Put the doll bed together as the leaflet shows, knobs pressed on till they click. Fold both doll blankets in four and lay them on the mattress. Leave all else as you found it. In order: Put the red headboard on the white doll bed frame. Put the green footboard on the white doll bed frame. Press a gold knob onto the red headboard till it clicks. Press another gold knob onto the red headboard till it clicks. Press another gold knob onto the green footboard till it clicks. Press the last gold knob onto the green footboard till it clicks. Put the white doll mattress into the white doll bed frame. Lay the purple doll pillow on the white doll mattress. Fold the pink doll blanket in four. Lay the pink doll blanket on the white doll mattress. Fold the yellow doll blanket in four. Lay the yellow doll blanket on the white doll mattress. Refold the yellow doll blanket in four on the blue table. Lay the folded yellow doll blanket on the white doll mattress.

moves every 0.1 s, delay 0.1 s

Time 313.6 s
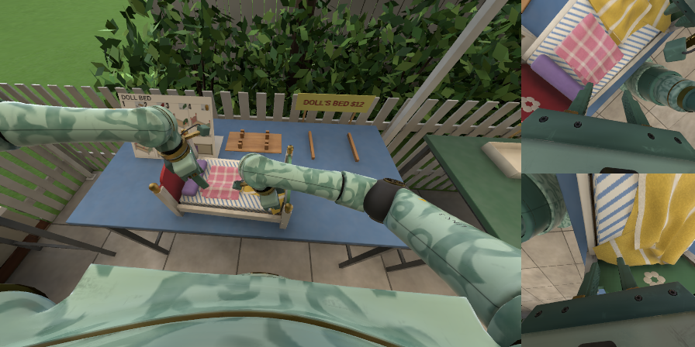C555 R516639314530595508486496599032e568585288 L455614320519598505549495413053e384538284 E504554

L451478482495477509497
L451478481495476509500
L453478482495476509500
L470486488496485507500
hold
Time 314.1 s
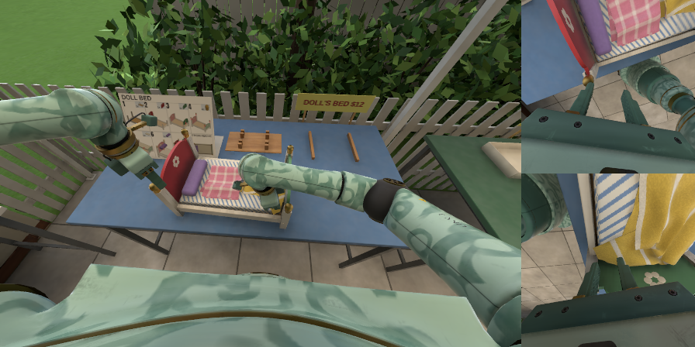C555 R516639314530595508486496599032e568585288 L428601310503600502582498442050e371534264 E504554

L499500500499499501500
hold
hold
hold
hold
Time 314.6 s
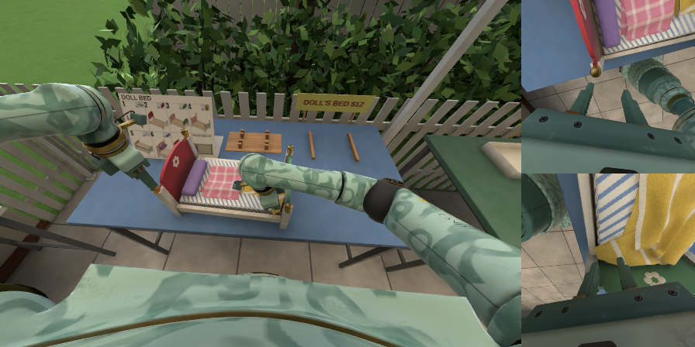C555 R516639313530595508486496599032e568585288 L426600309500600500584499446050e371534263 E504554

R501514502
R501526504e494517486
R500524503
R499515501
R500508500
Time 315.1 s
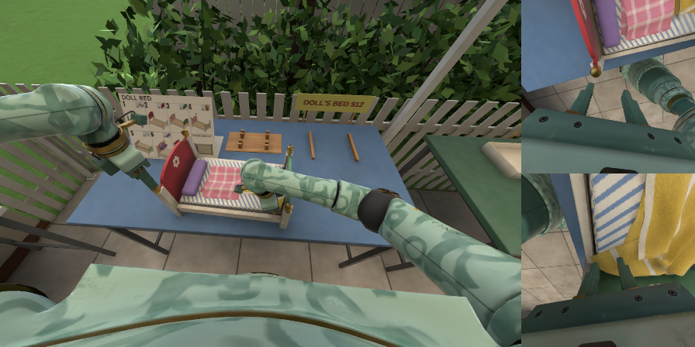C555 R516646315530595507486497599032e566590284 L426601309500600500584500446050e371534263 E504554

hold
hold
hold
R501504500501500500490
R500504501501500500490
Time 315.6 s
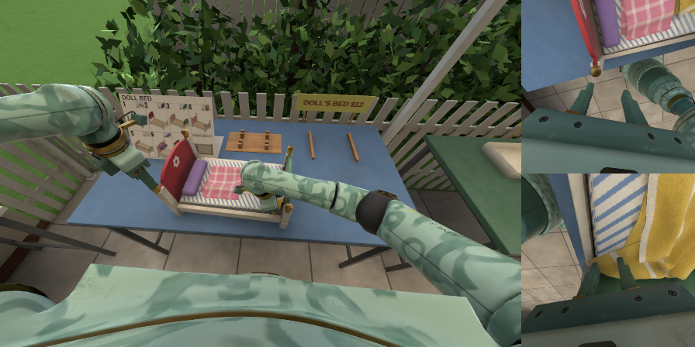C555 R516648315530595508486497599032e566590284 L426601310500600500584500446050e371534264 E504554

R501504503500500500492
R501504504500501501490
R501503504501501500492
R501503503501500500493
R501503503
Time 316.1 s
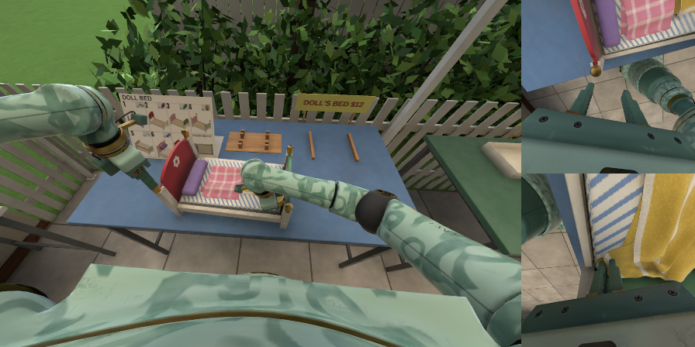C555 R516648316530595507486497599005e565590284 L426601310500600500584500446050e371534263 E504554

R501503503501500500495
hold
hold
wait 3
R501501501
R501492502
